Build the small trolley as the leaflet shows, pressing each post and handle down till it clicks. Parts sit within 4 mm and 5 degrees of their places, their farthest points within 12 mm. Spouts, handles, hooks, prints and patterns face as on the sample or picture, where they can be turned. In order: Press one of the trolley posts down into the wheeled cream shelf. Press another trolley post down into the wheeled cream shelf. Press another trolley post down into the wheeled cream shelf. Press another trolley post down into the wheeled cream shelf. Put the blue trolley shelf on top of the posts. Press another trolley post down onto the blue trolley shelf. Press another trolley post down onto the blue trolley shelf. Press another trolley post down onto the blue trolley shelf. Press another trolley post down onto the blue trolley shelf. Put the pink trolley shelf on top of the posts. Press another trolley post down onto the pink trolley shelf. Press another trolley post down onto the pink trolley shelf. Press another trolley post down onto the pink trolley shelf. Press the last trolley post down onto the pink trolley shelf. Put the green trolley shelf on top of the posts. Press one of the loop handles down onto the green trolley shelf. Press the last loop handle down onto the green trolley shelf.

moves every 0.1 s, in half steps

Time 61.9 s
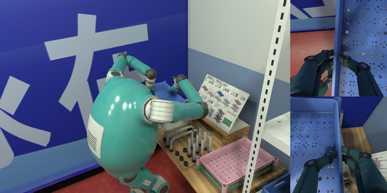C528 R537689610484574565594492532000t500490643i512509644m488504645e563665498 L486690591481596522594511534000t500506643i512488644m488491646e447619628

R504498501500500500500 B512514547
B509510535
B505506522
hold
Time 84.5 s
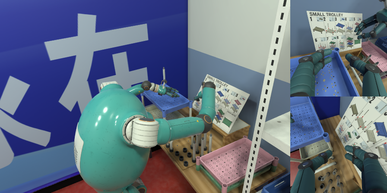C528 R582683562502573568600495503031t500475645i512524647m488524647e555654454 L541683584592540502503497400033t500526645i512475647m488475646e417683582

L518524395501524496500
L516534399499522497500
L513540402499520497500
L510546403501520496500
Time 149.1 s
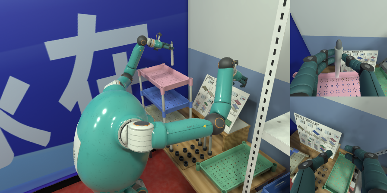C528 R617634514549571551578490439031t500475645i512523646m488524647e561639432 L538607629587538533536499407013t500514645i512485646m488484646e451649599

L470502604503470499500e488494502
L472506605503470499500
L470502604503470497500
L471510602501472498500
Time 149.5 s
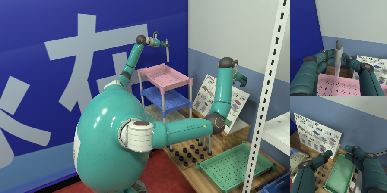C528 R617633514549571551578490439031t500475645i512523646m488524647e561639432 L531608652578536552555500417013t500514645i512485646m488484646e448647600

L471510600501472498500e502492501
L474514593503474499500e506496500
L479522580503478499500e504502500
L487528551501484498500
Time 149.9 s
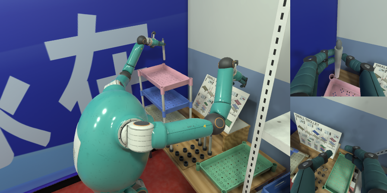C528 R617634514549571551578490439031t500475645i512523646m488524647e561639432 L525612673567535565569500428013t500514645i512485646m488484646e449645600

L493528523501492498500
L498520506
hold
hold
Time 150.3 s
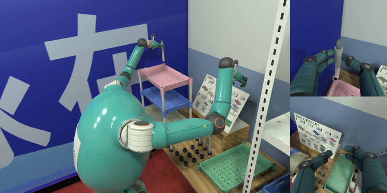C528 R617634514549571551578490439031t500475645i512523646m488524647e561639432 L524616676565534568572500431013t500514645i512485646m488484646e448648599

hold
hold
L500508504499500504500
L499518508498500506500
L499520508
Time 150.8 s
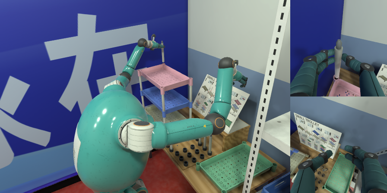C528 R617634514549571551578490439031t500475645i512523646m488524647e561639432 L524618677564536567572501431013t500514645i512485646m488484646e448648600

L502522505499500502500
L503524503
L501524503
L499524502
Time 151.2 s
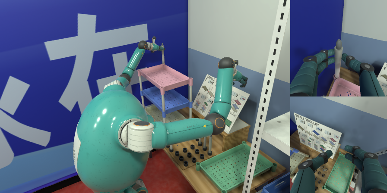C528 R617634514549571551578490439031t500475645i512523646m488524647e561639432 L524623677564537567572501431013t500514645i512485646m488484646e447650599

L500524500
L500516500
hold
hold
hold
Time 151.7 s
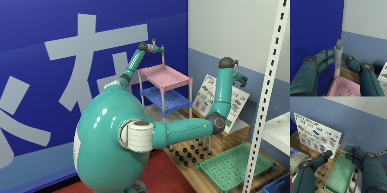C528 R617634514549571551578490439031t500475645i512523646m488524647e561639432 L524626677564537567572501431013t500514645i512485646m488484646e447652598

L502512501t500480490i500516493m500516493e506510496
L504524501497500501500t500468480i500526487m500527487e506514496
L505530504497500503500t500464474i500531483m500531483e503512497
L505532509496500505500t500464475i500531483m500532483
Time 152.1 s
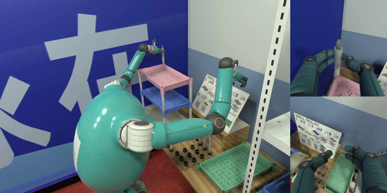C528 R617634514549571551578490439031t500475645i512523646m488524647e561639432 L525628678564537567572501431010t500512644i512486646m488485646e447654598

L506544511493500506500t500465476
L508552512491500505500t500466477
L506554511t500465476m500531484
hold
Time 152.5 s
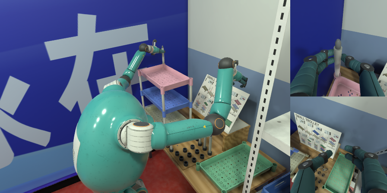C528 R617634513549571551578490439031t500475645i512523646m488524647e561639432 L525628678564537567572502431010t500512643i512486646m488484646e448654598

L506552511
hold
L507548509t500473484i500524489m500525489
L501528503495500502500t500490496i500509497m500509497
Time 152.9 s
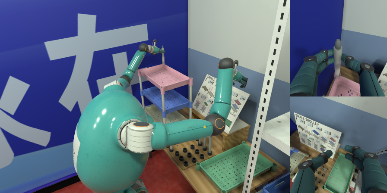C528 R617634513549571551578490439031t500475645i512523646m488524647e561639432 L525628678564538567572502431010t500512643i512485646m488484646e448654598

L497508497500500500500t500501500i500499500m500499500
L497504497501500498500t500502500i500498500m500498500
L498502499t500502500i500497500m500497500
Lt500503500i500497500m500497500
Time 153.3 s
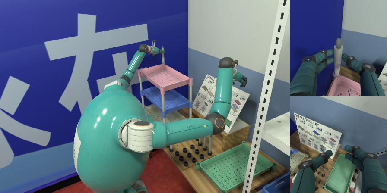C528 R617633514549571551578490439031t500475645i512523646m488524647e561639432 L524629677564537567572501431017t500516644i512482646m488481646e446655598

Lt500509501i500493500m500493500
Lt500510501m500495500
Li500495500m500496500
hold
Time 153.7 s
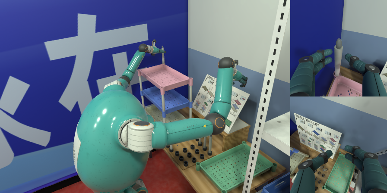C528 R617633514549571551578490439031t500475645i512523646m488524647e561639432 L524628677564537567572501431033t500526645i512476646m488475646e446654598

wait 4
L502504501
hold
L500502500
hold
hold
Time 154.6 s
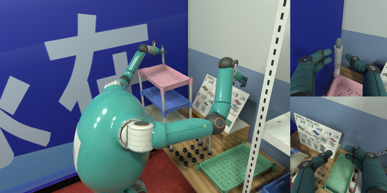C528 R617633514549571551578490439031t500475645i512523646m488524647e561639432 L524629677564537567572501431034t500526645i512475646m488475646e446655598

L484494481e491510496
L469486460500502500500e477518493
L472484435500508500500e471520493
L488488416497516501500e475520492
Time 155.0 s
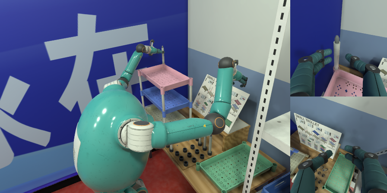C528 R617633514549571551578490439031t500475645i512523646m488524647e561638432 L520626669566537566570501429034t500526645i512475646m488475646e442658597

L516496405497522501500e488520493
L538502403497528501500e500518494
L547510402496532500500e505520493
L543510401496534499500e507520492
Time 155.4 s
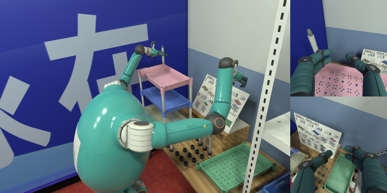C528 R617634514549571551578490439031t500475645i512523646m488524647e561639432 L526626649577538551556500417034t500526645i512475646m488475646e441662595

L539514399498532499500e506522491
L535514400498532499500e506522490
L531516398496532499500e507524488
L528516397497532497500e507526488
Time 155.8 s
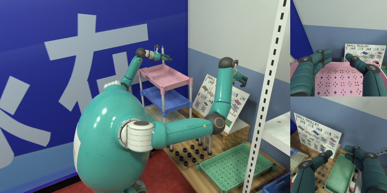C528 R617633514549571551578490439031t500475645i512523646m488524647e561638432 L534629626587538532535498406034t500526645i512475646m488475646e442667593

L524520395499530497500e506530485
L521520397499530497500e508530486
L518518395499530497500e507528483
L515522396497530497500e507530481
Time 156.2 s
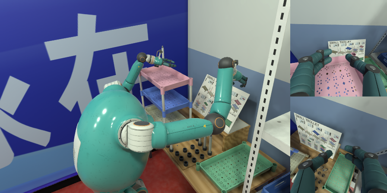C528 R617634514549571551578490439031t500475645i512523646m488524647e561639432 L539633603593536512514496401034t500526645i512475646m488475646e444673590

L513520396498530495500e508530480
L511526395500530496500e506532479
L509524396500530496500e506530479
L506522397500530496500e507530477
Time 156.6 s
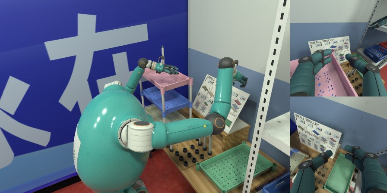C528 R617634514549571551578490439031t500475645i512523646m488524647e561639432 L541637580594533491492496400034t500526645i512475646m488475646e445680585

L504524396498530495500e508532473
L502526396498528495500e508532473
L502530396500528496500e507534471
L502532397500528496500e507534466
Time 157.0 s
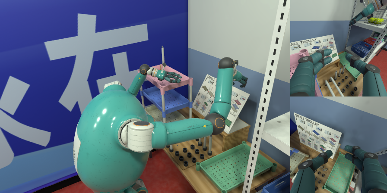C528 R617634514549571551578490439031t500475645i512523646m488524647e561639432 L542643557591529472472496404034t500526645i512475646m488475646e447687579

L502534397500526496500e506534464
L503540400500524496500e505536461
L505550405500522496500
L508562413500518496500
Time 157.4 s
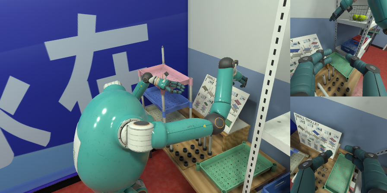C528 R617634514549571551578490439031t500475645i512523646m488524647e561639432 L542652535586526456455497411034t500526645i512475646m488475646e447695571

L512574425500512496500
L515584439
L519592458500498500500
L522598472502492501500e461536431
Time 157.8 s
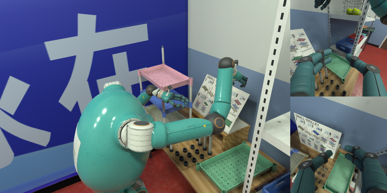C528 R617634514549571551578490439031t500475645i512523646m488524647e561639432 L546669522584524452451498413034t500526645i512475646m488475646e441703558

L524604488501488503500e459530430
L526606504501482503500
L526602521501478503500
L526600532502474505500
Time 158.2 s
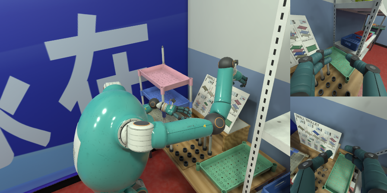C528 R617633514549571551578490439031t500475645i512523646m488524647e561638432 L551692522589526463462498407034t500526645i512475646m488475646e432709544

L528596539502472505500
L526596543502472505500
L526594549502470505500e500512444
L526590555502468505500e510512442
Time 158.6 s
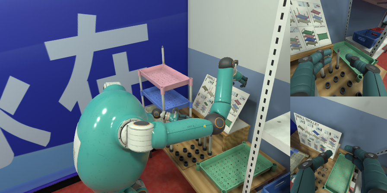C528 R617634514549571551578490439031t500475645i512523646m488524647e561639432 L556713532594530482482499402034t500526645i512475646m488475646e430711533

L527590558502468505500e519510445
L527586556502470505500e527506453
L529582548500476504500e535504466
L531572536501482503500
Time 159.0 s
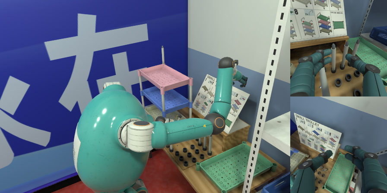C528 R617633514549571551578490439031t500475645i512523646m488524647e561638432 L562731543594533502502500400034t500526645i512475646m488475646e435712524

L526556521501490503500
L520536510
L511516504500498500500
L504506501
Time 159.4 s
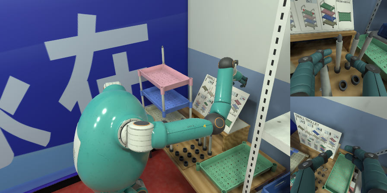C528 R617634514549571551578490439031t500475645i512523646m488524647e561639432 L566740546594534506507500400034t500526645i512475646m488475646e440713525

hold
hold
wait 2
L500498500
hold
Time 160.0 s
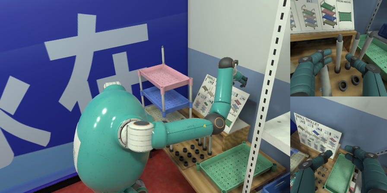C528 R617634514549571551578490439031t500475645i512523646m488524647e561639432 L566740546594534507507500400034t500526645i512475646m488475646e440713524

L500498500
hold
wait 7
L515502500
L530504499
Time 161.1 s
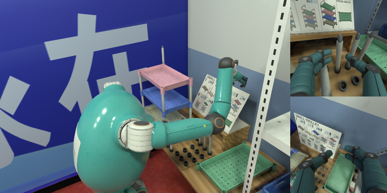C528 R617634514549571551578490439031t500475645i512523646m488524647e561639432 L567740546594534507507500400034t500526645i512475646m488475646e441713524

L535504499
L530504501t500497500i500504500m500503500
L519502501t500489500i500512500m500511500
L508500501
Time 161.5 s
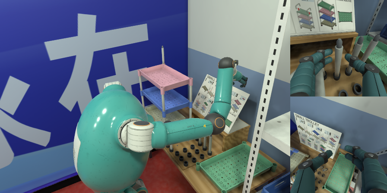C528 R617634514549571551578490439031t500475645i512523646m488524647e561639432 L574741546594534507507500400026t500522645i512479647m488478646e447712525

Lt500499500i500501500m500501500
L500500500t500495499i500504499m500504499
Lt500491497i500508497m500507498
Lt500488496i500510497m500509497
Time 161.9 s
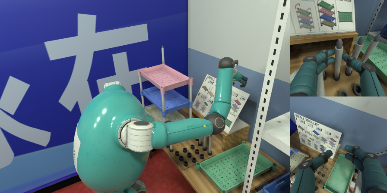C528 R617634514549571551578490439031t500475645i512523646m488524647e561639432 L574741546594534507507500400014t500516645i512485646m488484646e448712525

hold
Lm500508497
Lm500508498
hold
L500498500
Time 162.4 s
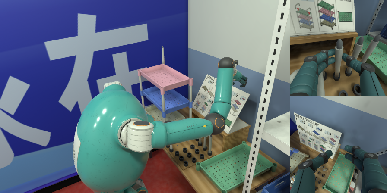C528 R617634514549571551578490439031t500475645i512523646m488524647e561639432 L574741546594534507507500400013t500515645i512486646m488485646e448712525

L500482500
L500460500
L499438497
L494424493500502500500
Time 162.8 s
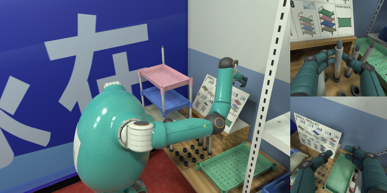C528 R617634514549571551578490439031t500475645i512523646m488524647e561639432 L574733546594534507507500400013t500515645i512486646m488485646e448713522

L488414482501508498500
L479408472502514494500
L472404463503520493500e479502520
L469402460504522491500e481500527
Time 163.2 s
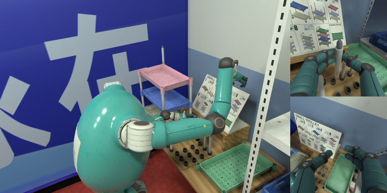C528 R617634514549571551578490439031t500475645i512523646m488524647e561639432 L570713541595531499498502400013t500515645i512486646m488485646e445713523

L467402459504524491500e484498535
L468402462506524491500
L468400466506522491500
L468398472504522491500
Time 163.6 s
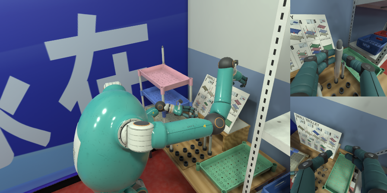C528 R617634514549571551578490439031t500475645i512523646m488524647e561639432 L563692533595525484482506402013t500515645i512486646m488485646e443712531

L467396481502520490500e516490552
L467396485502520490500e525488551
L469396492504518491500e534484556
L471396502504516491500e542478564
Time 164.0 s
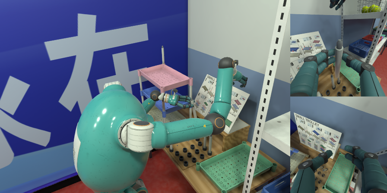C528 R617634514549571551578490439031t500475645i512523646m488524647e561639432 L556669529594519471469509405013t500515645i512486646m488485646e448709543

L472396517501512492500e545472567
L473398530499508491500e544466569
L474402544499506491500e539460569
L479410554498502493500e535458565
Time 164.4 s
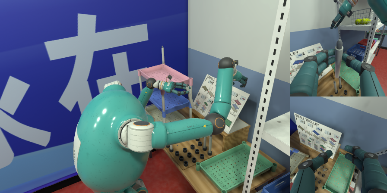C528 R617634514549571551578490439031t500475645i512523646m488524647e561639432 L551647535592514464463511408013t500515645i512486646m488485646e458702557

L483416566496498494500e530456561
L485424576496496494500e521456556
L490432586495492496500e514458551
L492440591495488496500e508462544
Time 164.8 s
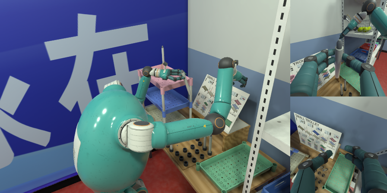C528 R617633514549571551578490439031t500475645i512523646m488524647e561639432 L547630551594509467466510407013t500515645i512486646m488485646e463693570

L492450598493484497500e502466537
L491454600493484497500e498468533
L488456603494482498500e496466533
L484462601494480500500e494468532
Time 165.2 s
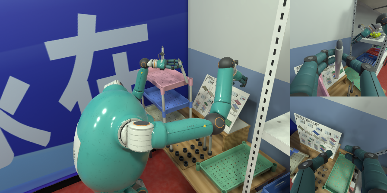C528 R617633514549571551578490439031t500475645i512523646m488524647e561638432 L545620572597506477477506403013t500515645i512486646m488485646e463685578

L476466600493478502500e488470532
L468468599493476502500e481470531
L458470597495474502500e476470529
L452476595494472504500e473472526
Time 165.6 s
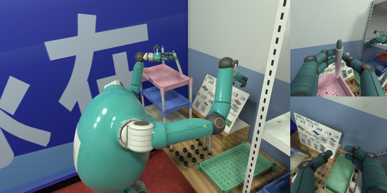C528 R617634514549571551578490439031t500475645i512523646m488524647e561639432 L538613594600507494494501400013t500515645i512486646m488485646e459679584

L446478593494470504500e469472524
L443482589493470506500e465474523
L435486584494468509500e462474521
L428488579494466509500e460476519
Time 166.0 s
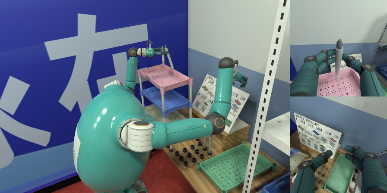C528 R617634514549571551578490439031t500475645i512523646m488524647e561639432 L526609614598511515515497401013t500515645i512486646m488485646e452673589

L423492575494466509500e457478515
L420496574494466509500e458478514
L417498570496466511500e457478511
L416502566496466511500e458480509
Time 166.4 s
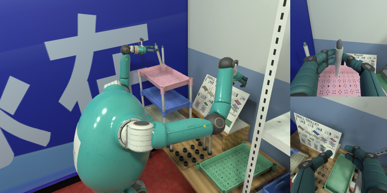C528 R617634514549571551578490439031t500475645i512523646m488524647e561639432 L508608631590519538540495408013t500515645i512486646m488485646e443668592

L414500561496466511500e458482507
L413506556496466511500e459484505
L411506551496466511500e462486504
L412510549496468511500e463488501
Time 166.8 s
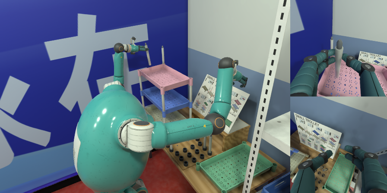C528 R617634514549571551578490439031t500475645i512523646m488524647e561639432 L489609643577528558561497421013t500515645i512486646m488485646e434665594

L420514544497470512500e467494498
L432522538498474510500e472502493
L456530524497484507500
L480530512
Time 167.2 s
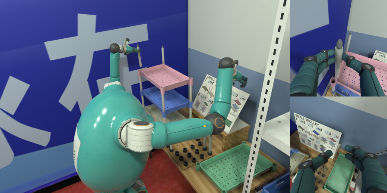C528 R617634514549571551578490439031t500475645i512523646m488524647e561639432 L474614651563534570574500433013t500515645i512486646m488485646e428665592

L497522503
L500508500500498500500
hold
hold
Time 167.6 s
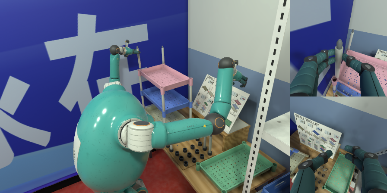C528 R617634514549571551578490439031t500475645i512523646m488524647e561639432 L473616652562534571575500434013t500515645i512486646m488485646e428668591

L490508503499500504500
L483514506496500505500
L487518506
L496520505
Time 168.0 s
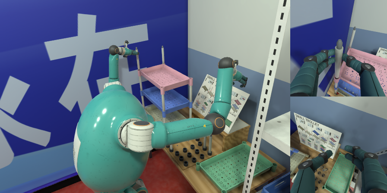C528 R617634514549571551578490439031t500475645i512523646m488524647e561639432 L471619653561537570575500434013t500515645i512486646m488485646e426668591

L503522503m500508497
L504524501
L500526500e504522489
L500524500e506520490
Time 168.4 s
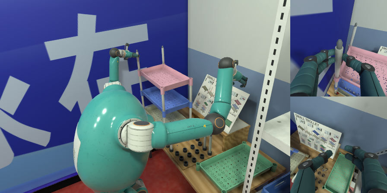C528 R617634514549571551578490439031t500475645i512523646m488524647e561639432 L471624653561537570575500434013t500515645i512486646m488485646e426672588

L500514500
hold
hold
hold
L502510501t500481491i500515494m500516493
